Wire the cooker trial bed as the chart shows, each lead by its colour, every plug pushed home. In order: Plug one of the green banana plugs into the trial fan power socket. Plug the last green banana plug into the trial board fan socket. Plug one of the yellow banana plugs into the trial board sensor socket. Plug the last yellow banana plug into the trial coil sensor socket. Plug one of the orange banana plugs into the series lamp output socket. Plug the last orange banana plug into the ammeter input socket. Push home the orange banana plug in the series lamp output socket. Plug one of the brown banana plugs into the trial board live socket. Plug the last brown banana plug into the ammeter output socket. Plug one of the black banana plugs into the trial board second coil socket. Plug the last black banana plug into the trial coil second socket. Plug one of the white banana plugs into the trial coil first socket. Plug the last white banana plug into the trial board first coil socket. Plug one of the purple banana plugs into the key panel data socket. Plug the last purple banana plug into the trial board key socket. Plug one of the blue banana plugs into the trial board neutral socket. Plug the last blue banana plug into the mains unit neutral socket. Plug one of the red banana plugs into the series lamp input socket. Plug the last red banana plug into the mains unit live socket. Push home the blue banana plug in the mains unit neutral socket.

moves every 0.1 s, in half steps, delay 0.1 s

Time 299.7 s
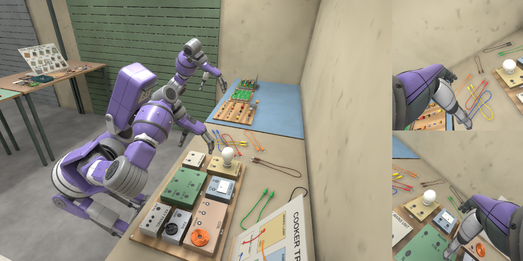C531 R500619425501600500598499482096t515488623i521606624m504606625r487607622e452606367 L520597518500600500402500518096t515512623i521394624m504394625r487393622e472608560

hold
R500496500 L500496500
R498488501e503494503 L498488501e497488499
R498476501e504488505 L496476501e496478500
R498466501e501478504 L496466500e496468500
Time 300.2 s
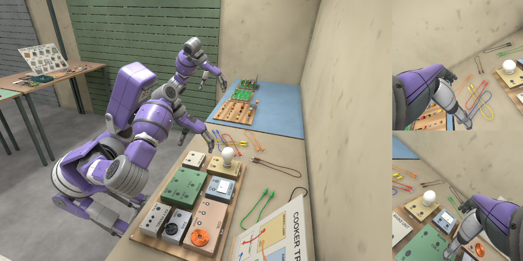C531 R500616426501600500598499482096t515488623i521606624m504606625r487607622e453604368 L520594518500600500402500518096t515512623i521394624m504394625r487393622e471605560

R497460499e497468503 L497460499e495460498
R498452501499500498500e496462506 L500452500499500498500e496456495
R500450500e497462508 L500450500e499456492
R500456500e496462506 L500454500e499458492
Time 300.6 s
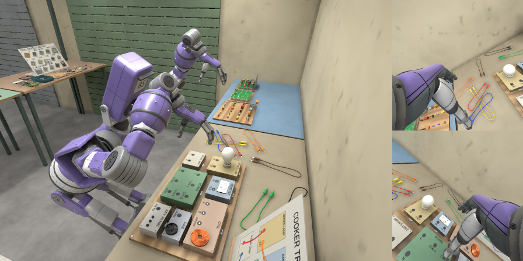C531 R499606425501600500598499482096t515488623i521606624m504606625r487607622e452596369 L519583518501600499402501518096t515512623i521394624m504394625r487393622e471596559

R500458500e495462504 L500458500e498458494
R500460500e495462504 L500460500e497460497
R500460500e495462504 L500460500e497458497
R500458500e495460504 L502458499e496458495
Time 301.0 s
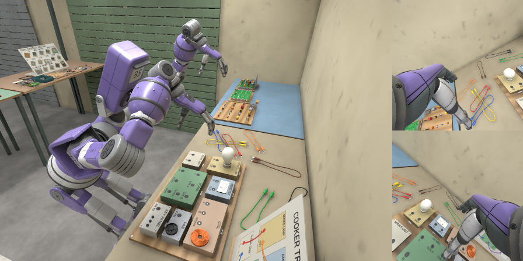C531 R499597425501600500598499482096t515488623i521606624m504606625r487607622e451588370 L519574518501600499402501518096t515512623i521394624m504394625r487393622e470587558

R502456499e495460504 L502458499e496458495
R502456499e495460504 L500458500e496458495
R500460500e494460502 L500458500e497460497
R501460502e494460502 L500460500e497460497
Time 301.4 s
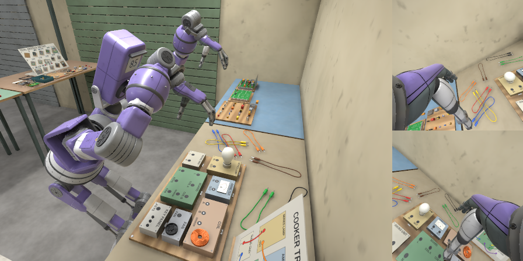C531 R500587425501600500598499482096t515488623i521606624m504606625r487607622e450579371 L519565518501600499402501518096t515512623i521394624m504394625r487393622e469577557

R500460500e495462504 L500460500e496460495
R500462500e497466503 L501462502e498464494
R500462500e497466503 L500462500e498464494
R500466500e496466501 L502466499e497464497
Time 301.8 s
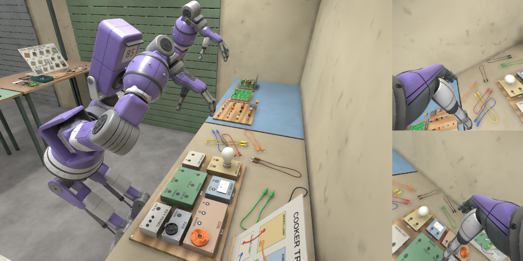C531 R500579425501600500598499482096t515488623i521606624m504606625r487607622e449571372 L519556518501600499402501518096t515512623i521394624m504394625r487393622e469569555

R500464500e497466503 L502464499e499462496
R502460499e497462503 L500460500e499460496
R502458499e495458504 L500458500e498458494
R500464500e494462502 L500462500e499462496
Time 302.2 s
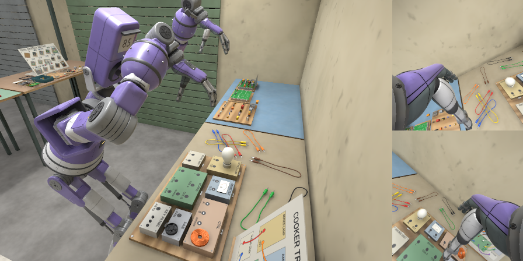C531 R500570425501600500598499482096t515488623i521606624m504606625r487607622e448563372 L519548518501600500402501518096t515512623i521394624m504394625r487393622e468561555

R500464500e496464501 L502466499e497462499
R502472499e496468500 L502472499e497468503
R502482499501500502500e497478499 L502482499501500502500e499478503
L502494499
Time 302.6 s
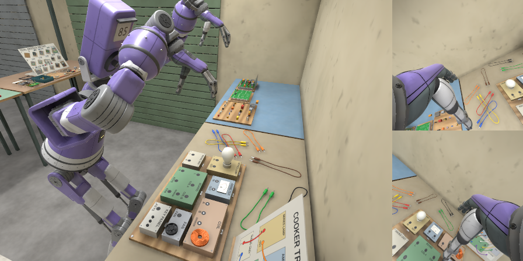C531 R500564425501600500598499482096t515488623i521606624m504606625r487607622e448557372 L520542518500600500402501518096t515512623i521394624m504394625r487393622e467555555

hold
R500500500 L501500502
hold
hold
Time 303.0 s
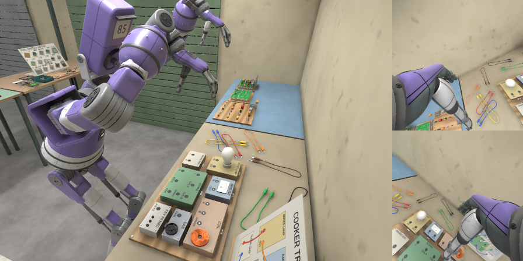C531 R500564425501600500598499482096t515488623i521606624m504606625r487607622e448556372 L520542518500600500402500518096t515512623i521394624m504394625r487393622e468554555

L493514492496506501500e494508513
L483532485493514503500e489518528
L478546481491518505500e479524540
L473552476490522506500e481530540
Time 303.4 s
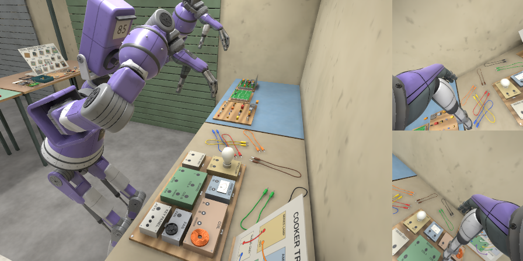C531 R500564425501600500598499482096t515488623i521606624m504606625r487607622e448556372 L518546516498600497403499524096t515512623i521394624m504394625r487393622e467556558

L472558472486526508500e488540535
L471562469484528508500
L469558471486528508500
L469558471487530510500
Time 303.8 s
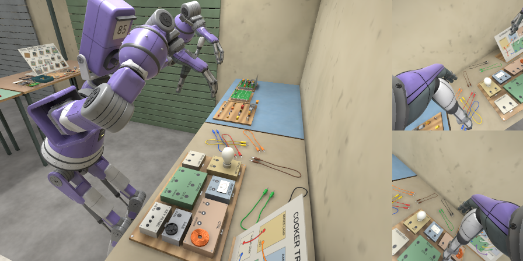C531 R500564425501600500598499482096t515488623i521606624m504606625r487607622e448556372 L511559509491599488410497543096t515512623i521394624m504394625r487393622e463564566

L471556470485530510500
L471556470484530508500
L472550472486528508500
L472550472486526508500
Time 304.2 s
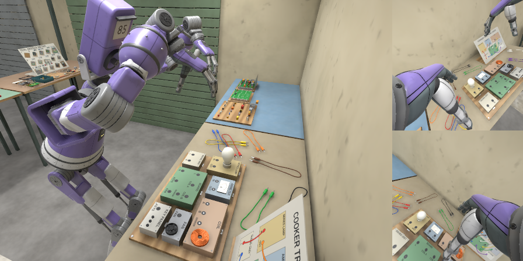C531 R500564425501600500598499482096t515488623i521606624m504606625r487607622e448556372 L504572502482596481422498562096t515512623i521394624m504394625r487393622e461573571

L478542476488522507500
L481534479490520506500
L483528485491516505500
L487520488495512504500
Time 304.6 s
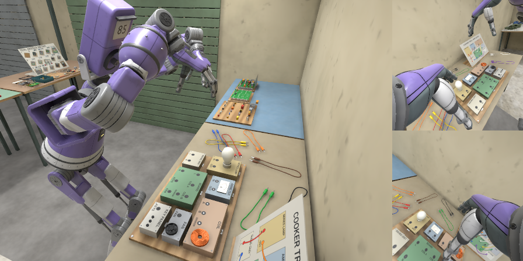C531 R500564425501600500598499482096t515488623i521606624m504606625r487607622e448556372 L499580497473594477433500574096t515512623i521394624m504394625r487393622e459580573

L493510494
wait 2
L500500500
hold
R501502502
R500504504503498503500
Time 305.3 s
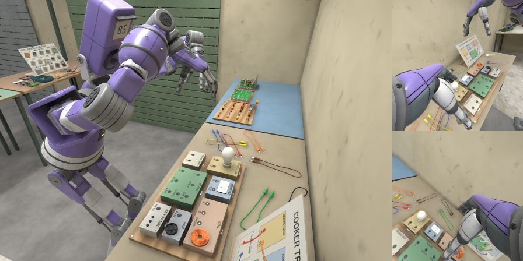C531 R500564425501600500598499482096t515488623i521606624m504606625r487607622e448556372 L498582496471593476436500577096t515512623i521394624m504394625r487393622e459581574

R497508510508496505500
R495510515513496506500e498504494
R492514523516496509500e495502491
R488516528521494511500e497506493
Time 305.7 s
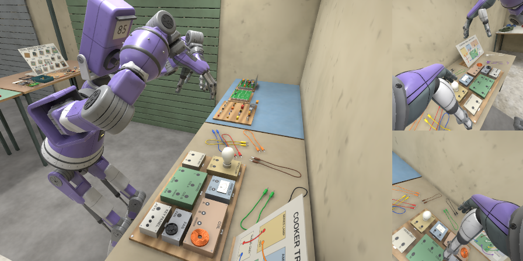C531 R499566428497600507599504484096t515488623i521606624m504606625r487607622e448557372 L498582496471593476436500577096t515512623i521394624m504394625r487393622e459581574

R485518534527492515500e499512492
R482518537531492518500e498514490
R477514541536494520500e498516488
R471510546540494525500e495514487
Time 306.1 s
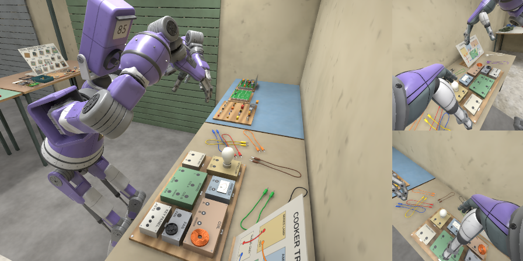C531 R494570438482594530598521493096t515488623i521606624m504606625r487607622e447560369 L498582496472593476436500577096t515512623i521394624m504394625r487393622e459581574

R466504550544494530500e498518488
R464496551549498532500e496524484
R461486549553500537500e493522483
R461474548557502542500e490524480
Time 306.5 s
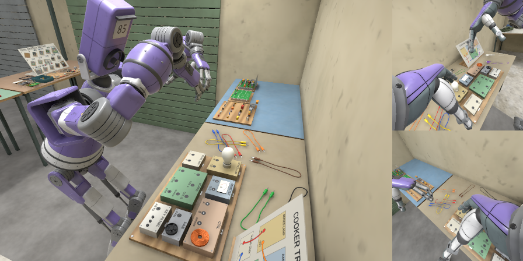C531 R486568451461570560590543507096t515488623i521606624m504606625r487607622e446564366 L498582496471593476436500577096t515512623i521394624m504394625r487393622e459581574

R463460542559504548500e490526480
R467446536562506553500e491526482
R474432527564508561500e488524481
R488422513564512565500e488530481
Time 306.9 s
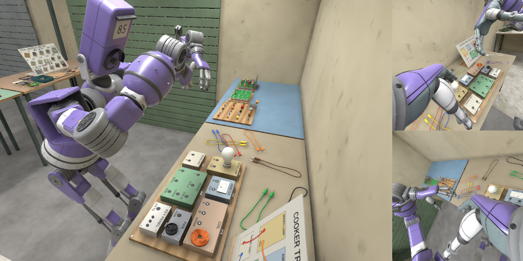C531 R478558459448526581572564526096t515488623i521606624m504606625r487607622e445568363 L498582496471593476436500577096t515512623i521394624m504394625r487393622e459581574

R504414499566514571500e486532480
R521412483567514579500e485530478
R540414465564516582500e481528478
R559422449565516589500e481530479
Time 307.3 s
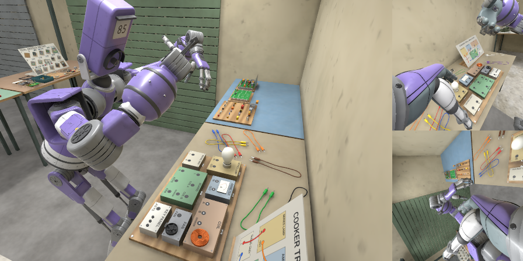C531 R481536458462457582537574556096t515488623i521606624m504606625r487607622e442574359 L498582496472593476436500577096t515512623i521394624m504394625r487393622e459581574

R577434433567514594500e482530481
R590452422565512599500e480526482
R594474416563506606500e478530481
R586494417565498612500e476524482
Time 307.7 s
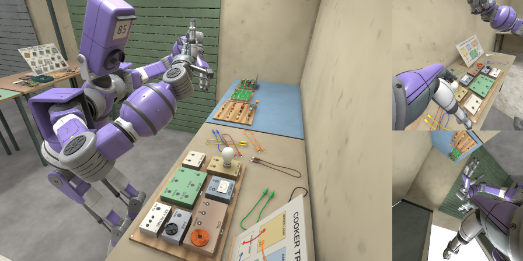C531 R503521439528415544492544589096t515488623i521606624m504606625r487607622e436581354 L498582496472593476436500577096t515512623i521394624m504394625r487393622e459581574

R577516423567488618500
R562534433571478621500 L500500500
R548552447573472622500
R534568461574466624500
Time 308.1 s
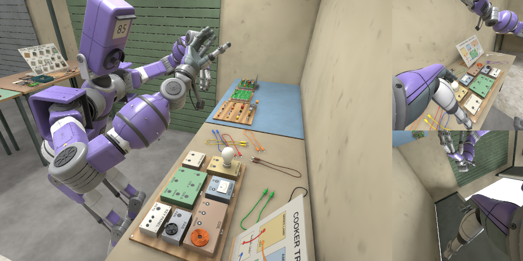C531 R520529423588455516470473591096t515488623i521606624m504606625r487607622e431586351 L498582496471593476436500577096t515512623i521394624m504394625r487393622e459581574

R519580478573466620500
R504588488569470617500
R493592492563476617500e482518492
R486582491545486605500e487512494
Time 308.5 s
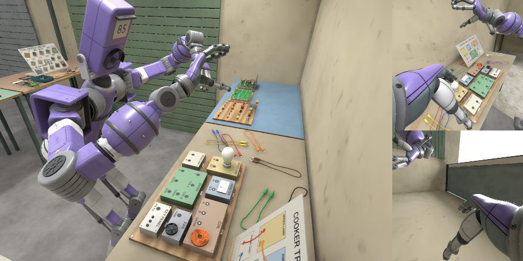C531 R522548420594520529498420561096t515488623i521606624m504606625r487607622e427589349 L498582496471593476436500577096t515512623i521394624m504394625r487393622e459581574

R482574486527494590500e490504495
R479560480511500573500e495500498
R474550478505502562500e497498499
R468546478501502558500e500498500
